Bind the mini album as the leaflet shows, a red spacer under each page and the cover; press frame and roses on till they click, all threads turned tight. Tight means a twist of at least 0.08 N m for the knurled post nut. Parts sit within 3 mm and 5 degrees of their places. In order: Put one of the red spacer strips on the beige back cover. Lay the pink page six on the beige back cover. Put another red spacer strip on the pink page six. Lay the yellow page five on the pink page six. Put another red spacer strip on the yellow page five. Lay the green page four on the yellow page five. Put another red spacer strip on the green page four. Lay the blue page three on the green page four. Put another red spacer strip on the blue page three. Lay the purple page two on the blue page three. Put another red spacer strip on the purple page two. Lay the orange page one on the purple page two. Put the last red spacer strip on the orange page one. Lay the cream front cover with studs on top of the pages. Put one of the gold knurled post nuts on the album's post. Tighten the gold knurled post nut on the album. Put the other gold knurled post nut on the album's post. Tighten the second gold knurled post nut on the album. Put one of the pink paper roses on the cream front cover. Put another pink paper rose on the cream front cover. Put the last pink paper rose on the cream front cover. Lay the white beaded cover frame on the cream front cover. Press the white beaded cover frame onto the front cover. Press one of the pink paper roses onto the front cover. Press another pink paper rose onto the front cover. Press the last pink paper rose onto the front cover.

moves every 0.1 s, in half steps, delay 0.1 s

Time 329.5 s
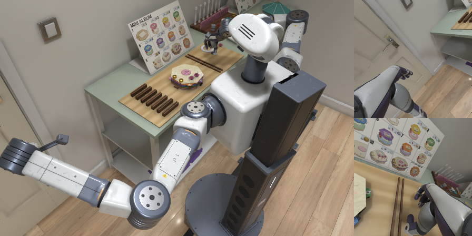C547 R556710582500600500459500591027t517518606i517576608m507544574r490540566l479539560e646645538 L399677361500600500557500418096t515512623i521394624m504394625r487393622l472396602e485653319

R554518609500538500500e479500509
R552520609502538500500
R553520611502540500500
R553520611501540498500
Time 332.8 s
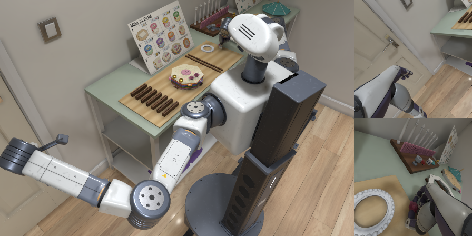C547 R581731631500600500518500598011t518528606i518564608m507544570r490540562l479539556e627657545 L399677361500600500557500418096t515512623i521394624m504394625r487393622l472396602e485653319

R481466461500478500500m500500497r500500497l500500498
R467466438500464500500
R458472415500450500500m500500497r499501498l500501498
R448478399500440500500
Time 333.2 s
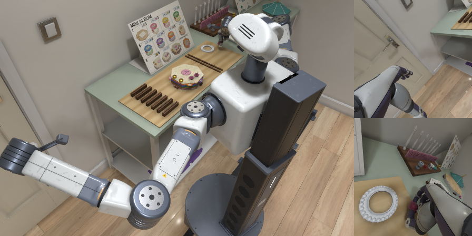C547 R577725625500600501504499600011t518528606i518564608m507544566r491540558l479540553e633652543 L399677361500600500557500418096t515512623i521394624m504394625r487393622l472396602e485653319

R444484392498436500500e555486479
R444486390498434500500m500501498r500501499l500501499e543486482
R444486390498434500500
R441486388498434500500
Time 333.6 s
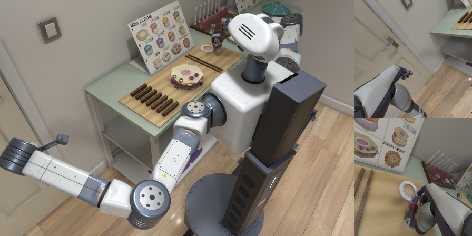C547 R567721605500600501464499593011t518528607i518564608m507544564r490541557l478541552e644649540 L399677361500600500557500418096t515512623i521394624m504394625r487393622l472396602e485653319

R442484390498434500500r500502499
R444484392498434500500
R444486390500434500500e503490497
R441486388500434500500
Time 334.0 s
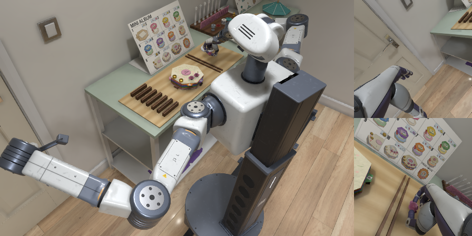C547 R556718583500600500427500569011t518528607i518564608m507545563r490543556l478541551e649649538 L399677361500600500557500418096t515512623i521394624m504394625r487393622l472396602e485653319

R439488389498434500500
R442492390498434500500
R447500397498438500500
R451504403498444500500e462498515
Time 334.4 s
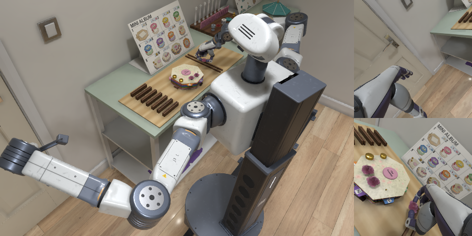C547 R545716562500600501405500531011t518528607i518564608m507545563r490543556l478541551e646648538 L399677361500600500557500418096t515512623i521394624m504394625r487393622l472396602e485653319

R460506425498456500500
R472504449498470500500
R485502473498482500500
R495502489
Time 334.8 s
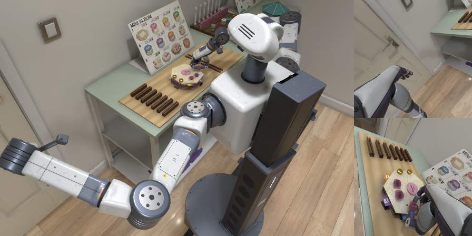C547 R536716545500600500400500499011t518528607i518564608m507545563r490543556l478541551e639648541 L399677361500600500557500418096t515512623i521394624m504394625r487393622l472396602e485653319

hold
R500500500
hold
R500500500
R500504500
R500508500
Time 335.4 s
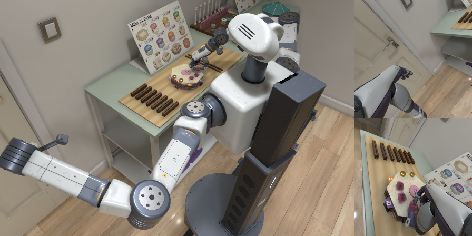C547 R536716544500600500400500497011t518528607i518564608m507545563r490543556l478541551e639648541 L399677361500600500557500418096t515512623i521394624m504394625r487393622l472396602e485653319

R498512500
R498510500
R498510500
R500508500
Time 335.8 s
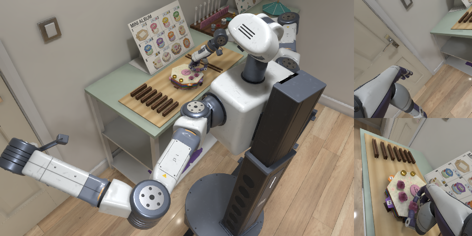C547 R536718544500600500400500497011t518528607i518564608m507545563r490543556l478541551e639649542 L399677361500600500557500418096t515512623i521394624m504394625r487393622l472396602e485653319

R500506500
R500504500
hold
R502504500
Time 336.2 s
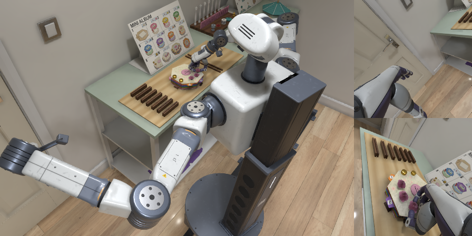C547 R536719545500600500400500497011t518528607i518564608m507545563r490543556l478541551e638649542 L399677361500600500557500418096t515512623i521394624m504394625r487393622l472396602e485653319

hold
R502502501
R500502502
R498502500
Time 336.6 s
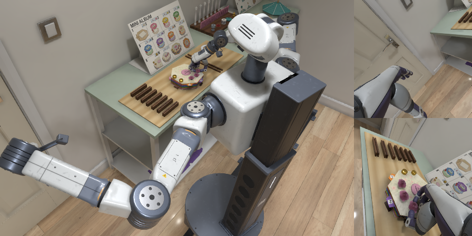C547 R536720545500600500400500497011t518528607i518564608m507545563r490543556l478541551e639649542 L399677361500600500557500418096t515512623i521394624m504394625r487393622l472396602e485653319

hold
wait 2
Rt499501499i500496498
Rt501500500i500499500
Rt500498500i500502500
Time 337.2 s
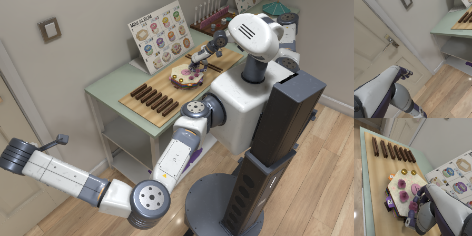C547 R536720545500600500400500497011t518528606i518564608m507545563r490543556l478541551e638650542 L399677361500600500557500418096t515512623i521394624m504394625r487393622l472396602e485653319

Rt500495501i500504500
Rt498491501i499509500m500499503r500499502l500499501
Rt498492500i499508499m500499506r500497503l501497503
Rt499497499i499504499m500500506r500498506l501498505
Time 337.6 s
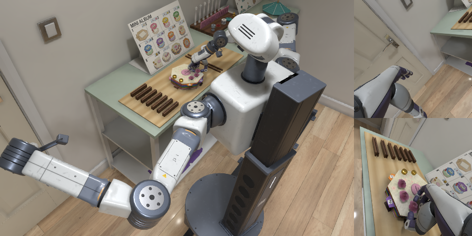C547 R536720545500600500400500497022t517521608i517571608m507544565r490542557l478541552e638650542 L399677361500600500557500418096t515512623i521394624m504394625r487393622l472396602e485653319

Rt500501499m500500506r500499504
R500496500m500500505l500500502
R500488500m500500504r500500502l500500502
R501474506t500502500i500499500r500500504l500500503
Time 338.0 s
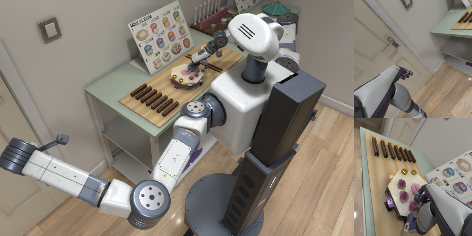C547 R536720545500600500400500497024t517520606i516574607m507544572r490541561l479539556e638649542 L399677361500600500557500418096t515512623i521394624m504394625r487393622l472396602e485653319

R504460516500504500500t500504499i500496499m500500499r500500502l500501501
R507452539500510500500t500501500i500499500m500500501r500500503l500500502e511480493
R514454567500518500500
R517462592500524500500
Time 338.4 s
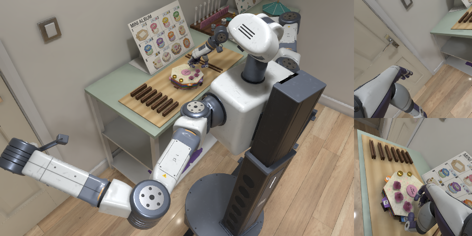C547 R536712549500600500400500501020t517522606i517571607m507544574r490540565l478539559e640646541 L399677361500600500557500418096t515512623i521394624m504394625r487393622l472396602e485653319

R521474608500528500500
R521490616500528500500
R522504620500530500500e489504505
R521518618500530500500e483504506
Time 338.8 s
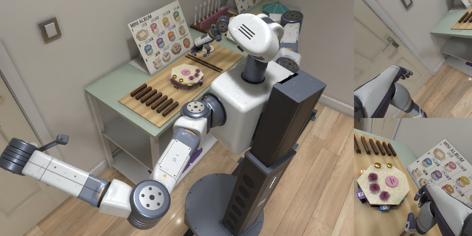C547 R540708568500600500401500517021t517522606i517572607m507544574r490540566l478539560e641647540 L399677361500600500557500418096t515512623i521394624m504394625r487393622l472396602e485653319

R522522620502530500500
R522524622502530500500
R522524620502530500500
R524524620502530500500
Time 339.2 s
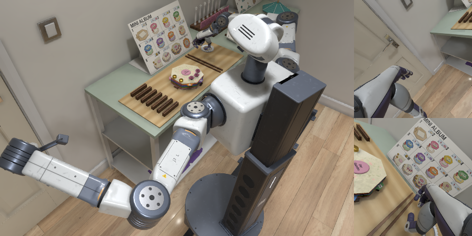C547 R545712594500600499408500539021t517522606i517572607m507544574r490540566l478539560e634650543 L399677361500600500557500418096t515512623i521394624m504394625r487393622l472396602e485653319

R523524618502530500500
R521524616502530500500e436522515
R520522610502528500500e429526512
R516518593502524500500e430522508
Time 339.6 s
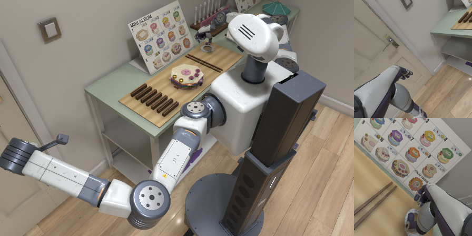C547 R549716614500600499416500554021t517522606i517572607m507544574r490540566l478539560e626654545 L399677361500600500557500418096t515512623i521394624m504394625r487393622l472396602e485653319

R511514565502516500500e446524504
R504506536502510500500
hold
R501500504
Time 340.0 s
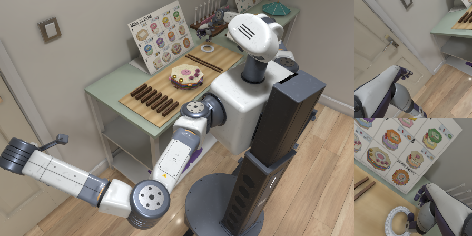C547 R551719628500600500423500564021t517522606i517572607m507544574r490540566l478539560e615658546 L399677361500600500557500418096t515512623i521394624m504394625r487393622l472396602e485653319

hold
hold
R500510500
R500520500
R500538500
